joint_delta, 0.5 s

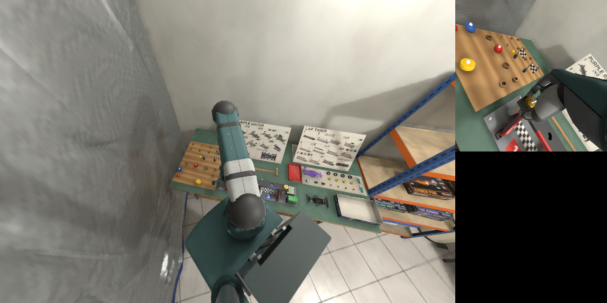R joints 29 70 131 -59 1, 381 -157 124, 1 0 -100, 86 -50 1, 16, tips 16 25 124, 18 69 125, 6 43 74. Torso joints 910. Base. Camera 3 132 1052, 45 -39 -81, -65 -76 1

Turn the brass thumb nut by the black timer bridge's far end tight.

R510442516549495491t500500500i496482494m500500500 B500500498
